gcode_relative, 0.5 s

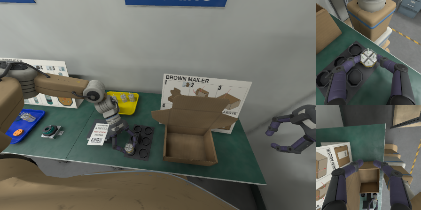R 293 -331 247, 0 0 -100, -100 0 0, 24, tips 0 -21 146, 0 20 147. L 209 183 59, -49 -49 -72, -72 69 2, 30, tips 0 24 145, 0 -23 146. Base. Head 12 52. Camera 92 15 590, 60 13 -79, 21 -98 0

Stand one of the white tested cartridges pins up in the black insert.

T1 G91 G1 X0.1 Y0.6 Z0.1 A0.0 B0.0 C0.0 S24.5
T2 G91 G1 X0.1 Y-0.3 Z1.6 A-0.3 B0.1 C-0.3 S15.7
